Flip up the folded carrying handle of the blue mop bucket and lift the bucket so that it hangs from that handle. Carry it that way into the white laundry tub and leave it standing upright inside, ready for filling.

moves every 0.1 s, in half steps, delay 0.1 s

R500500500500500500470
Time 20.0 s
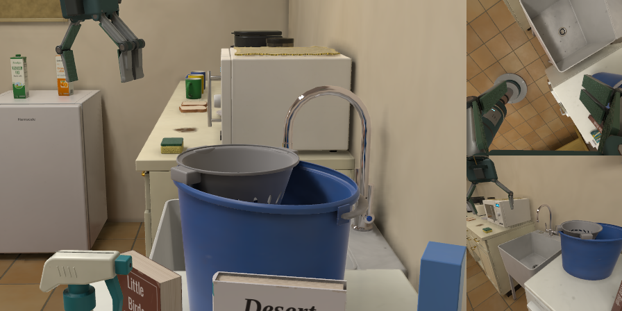C513 R425538587510599503585493448164e273405548

R507500496499498502500
R519500487497492503500
R536502478494486506500
R552502466491482510500
R567502458488476513500
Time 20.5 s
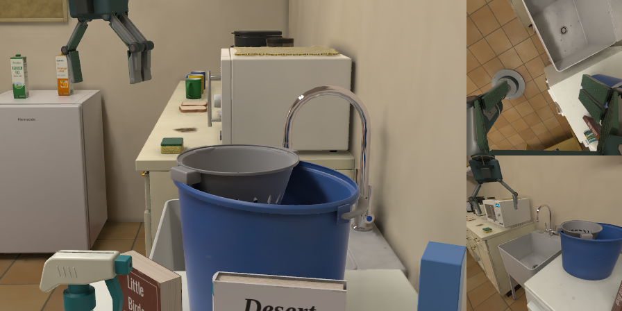C513 R431538583506600501589495455152e278406549

R573502453485472514500
R578502451483472514500
R578502451483472514500
R578502451483470514500
R578504449484470512500
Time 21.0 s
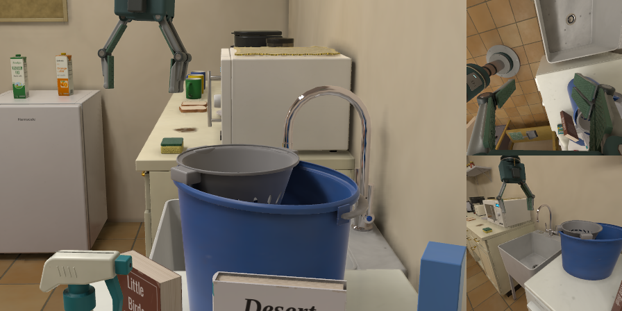C513 R452539570493599488598504481134e304411553

R578504451484470512500
R578502451484470512500
R578502449484470512500
R577502448483470514500
R578502451484470512500
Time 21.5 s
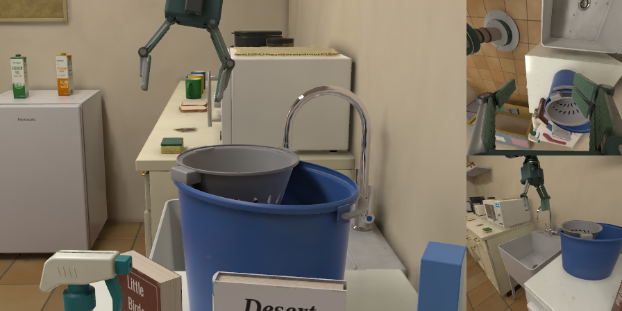C513 R473539555485595473598517508134e329420555

R580502451484470512500
R578502449482470511500
R580504451482470511500
R578500451484470512500
R580502449484470512500
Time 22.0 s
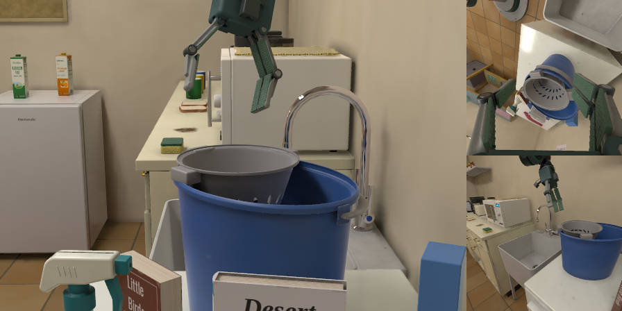C513 R497540540482588455588535533134e355436556

R580504449484468512500
R578502451484468512500
R575502452484470510500
R569502458485472508500
R554500466486476506500
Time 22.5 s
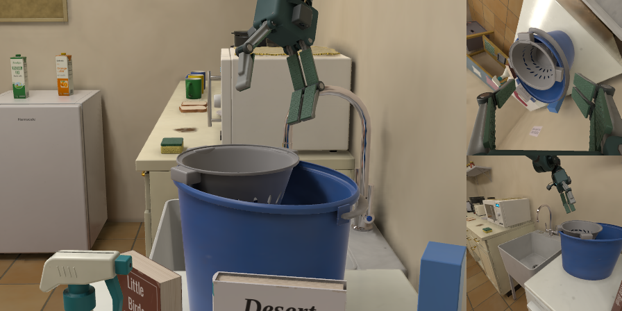C513 R516540527484580442572549549134e369448556

R539500476489482503500
R523500486494490500500
R509500497496494499500
hold
R499498502
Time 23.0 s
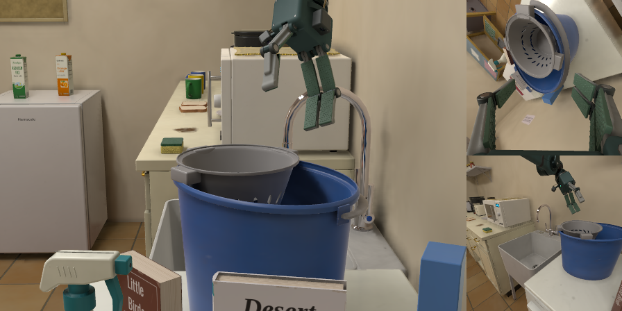C513 R523540523488576436564555553134e374454556

hold
hold
hold
R499500502
hold
hold
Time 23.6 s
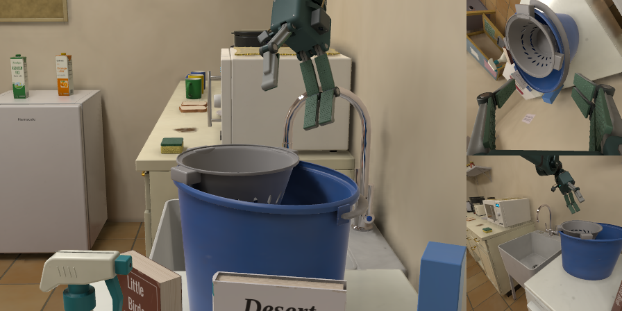C513 R524540523489576436565555553134e374454556

R501502498
R502512494
R504524487
R507542477
R508554467
R511560464
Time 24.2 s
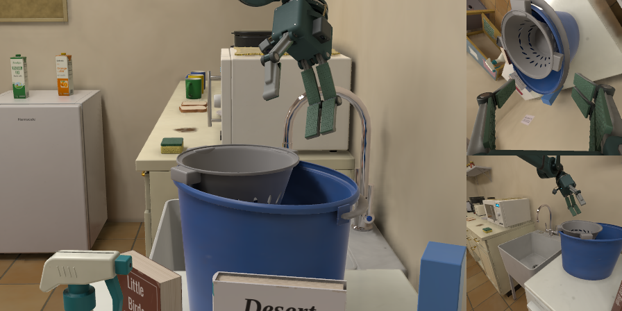C513 R525548519489576436565555553134e376457555

R512562462
R513560464
R508554467
R496538474
R484520478
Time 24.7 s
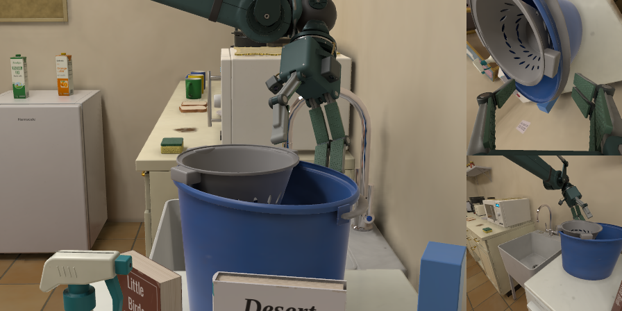C513 R527562510489576436565555553134e381462552

R485494489
R494480494
R497468497
R498460499
R499456502
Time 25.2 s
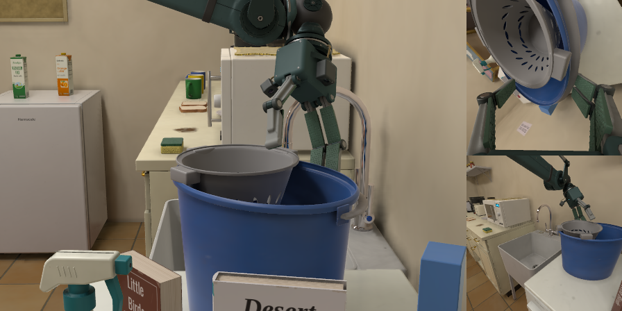C513 R525560507489576436565554553134e378458550

R498458499
R495452496
R488442490
R482440484
R475440480
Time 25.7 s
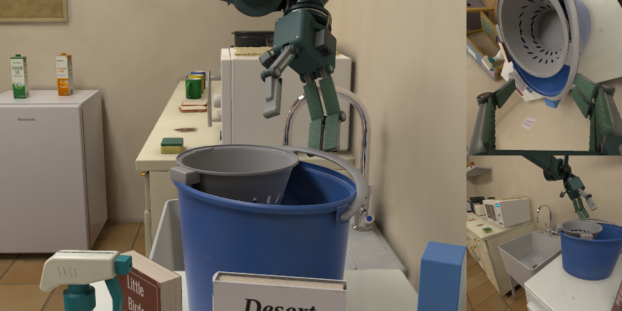C513 R523545505489576436565554554134e373452549

R472446477
R466448473
R467458471
R468470474
R478500483
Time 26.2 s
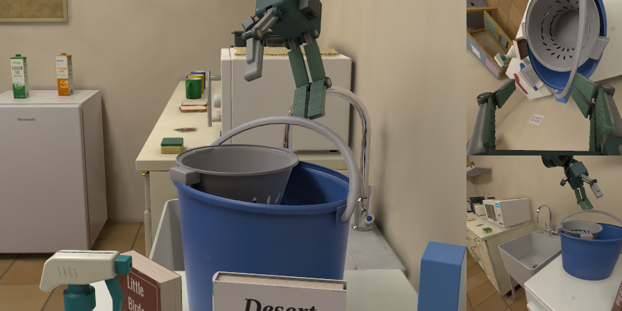C513 R514532498489576436565554554134e363443546

R486526490499500502477
R486538490
R481534488499500498460
R484520491502498488460
R489504496507494477460
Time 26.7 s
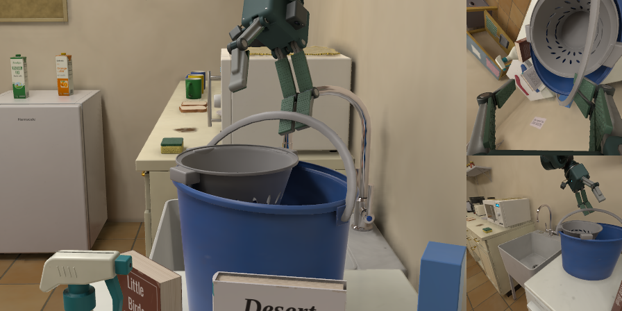C513 R510538495490576436565554554131e361441545

R494498500509494469460
R496500501511494466460
R498502501511494466460
R494500500511494466460
R498502501509494465500
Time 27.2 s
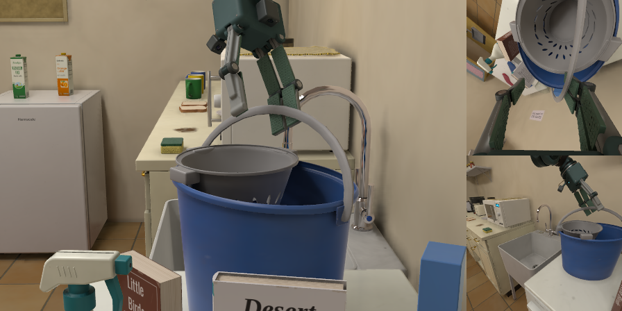C513 R508539495518579442575528561088e341426543

R498502499509496465460
R498502499511498470460
R499500498513498477460
R498500499510498486460
R499500502504500495460
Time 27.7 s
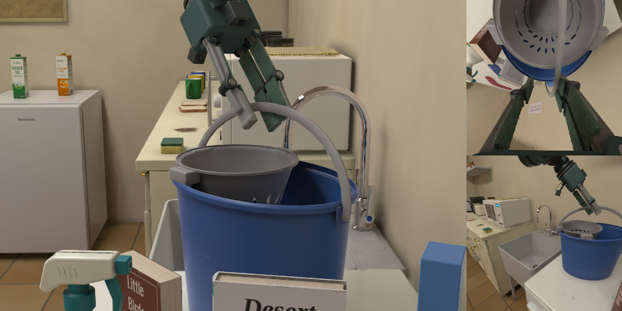C513 R507540494539577449577503563045e330421542

R502500501500500500475
R502498501
R500488500
R500478500
R498466499
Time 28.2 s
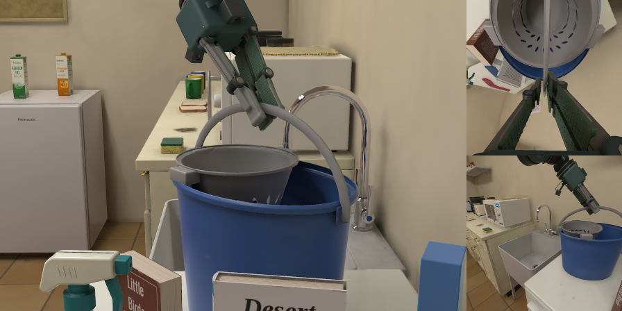C513 R507538495541576450577500564013e329420542

R500456500
R499452502
R498460499
R500472500
R500482500
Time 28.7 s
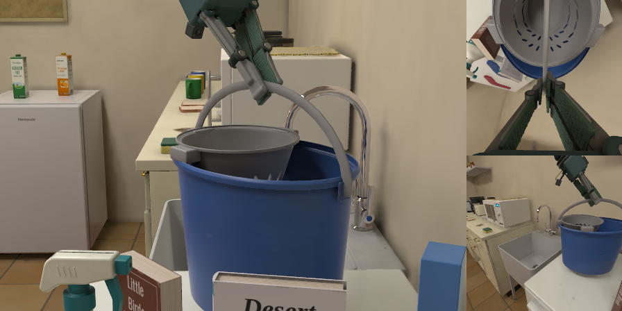C513 R507528495540577451577500564006e325418542

hold
hold
hold
hold
hold
hold
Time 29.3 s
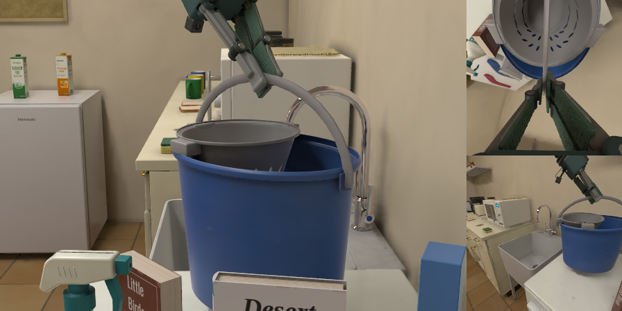C513 R507526495541577450577500564006e324418542

hold
R499498498
hold
hold
hold
R496498511
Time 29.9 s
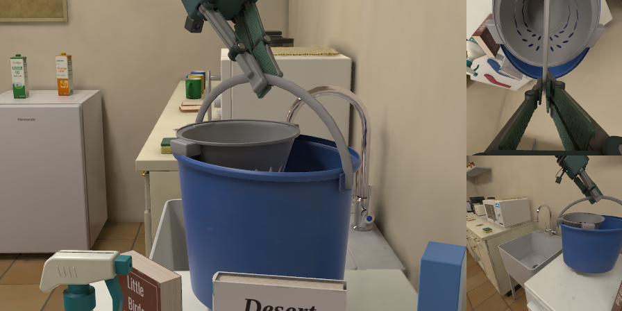C513 R507526494541577450577500564006e324418542

R492496527500502500500
R487496544500504500500
R482498559502506501500
R477496576502506501500
R472496592500508500500
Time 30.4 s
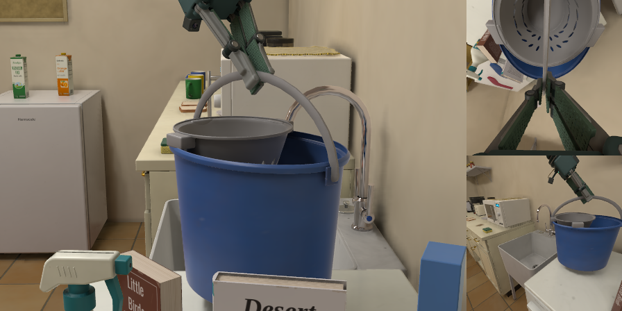C513 R503526508539577449580500560006e322417546

R470496599500508500500
R469496601501508502500
R468496603503508503500
R470496604502508501500
R470496604500508500500
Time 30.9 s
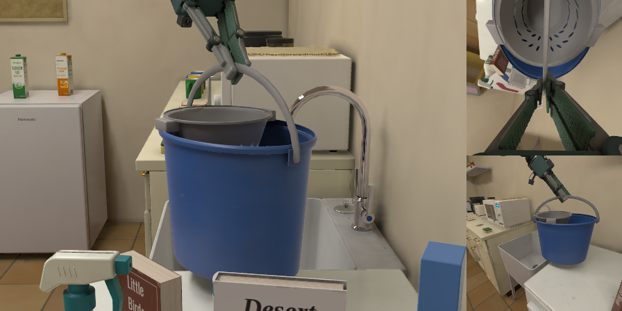C513 R495525536535576445585500553006e318416554

R472496606502506501500
R476496606502506501500
R478496606502506501500
R482498607502506501500
R484498608502506501500
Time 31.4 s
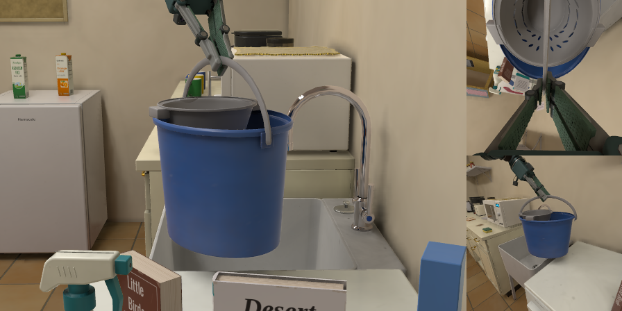C513 R488524566531576443588500548006e319417563

R488498607501506502500
R490498608501506502500
R492498608502506501500
R496500610
R498506608502502501500
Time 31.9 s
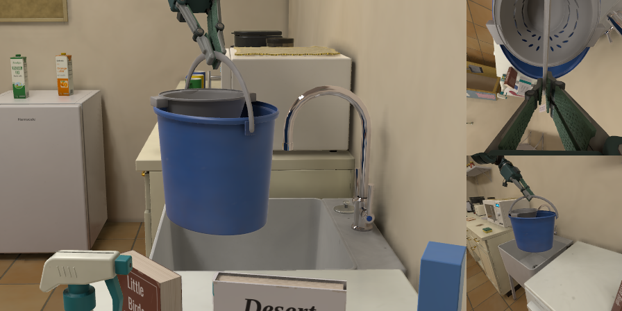C513 R485524596527576441590500543006e325421574

R499516606
R501534601
R500554590
R501576565
R500592540
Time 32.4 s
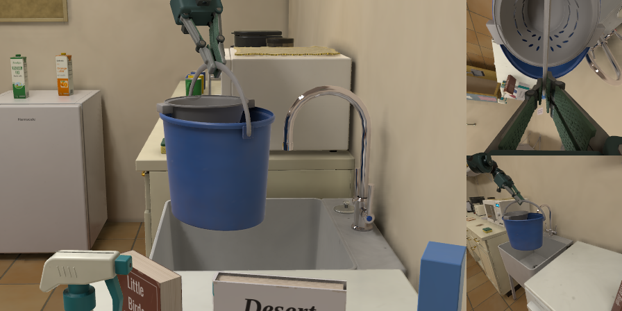C513 R485537621527576441591500542006e334429587

R501602517
R502604507
R513602500
R523602501
R535598500
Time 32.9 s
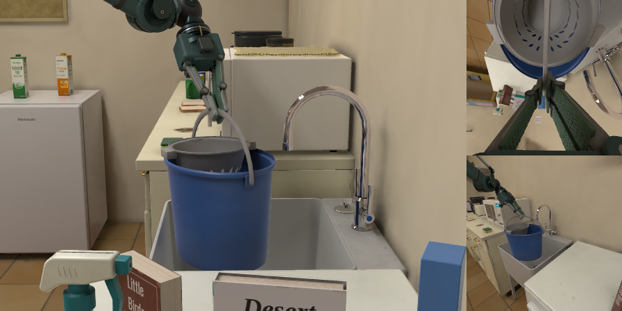C513 R487563623527576441591500542006e342436593

R547592504502500501500
R555588504
R556588502
R552590501
R546592501
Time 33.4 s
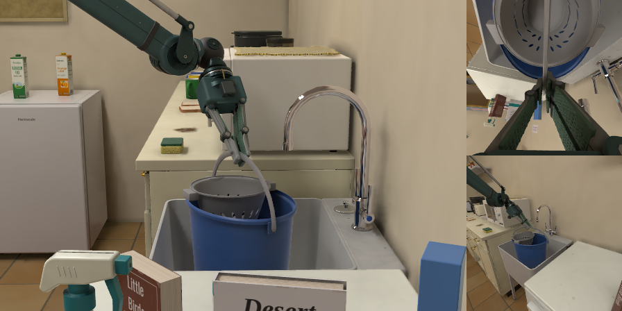C513 R502593623526576441591501542006e362457601

R531586501
R518576501
R508560502
R502544501
R498530501
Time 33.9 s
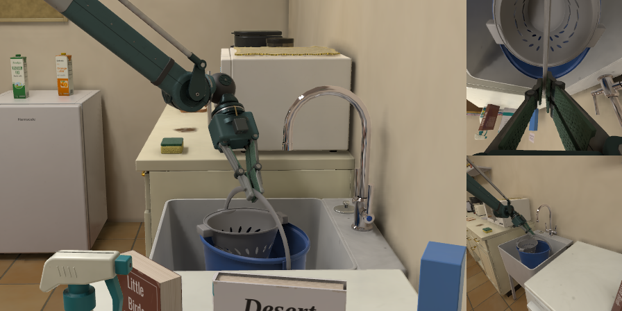C513 R507612623527576441591500542006e371468604

R499520502
R499514502
R500514500
hold
hold
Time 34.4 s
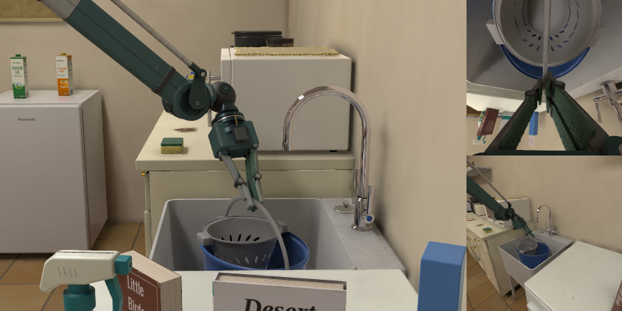C513 R507617623527577442591500542006e373471605

R500504500500500500540
R499500502500500500540
R499492504500500500540
R495478509500500500540
R491454514500500500540
R487438521500500500538
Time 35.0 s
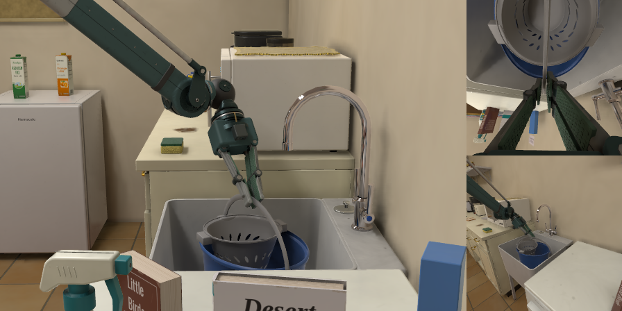C513 R506612625527577442591500542031e371468605

R475428522
R458422521
R441424513
R433436507
R434444503
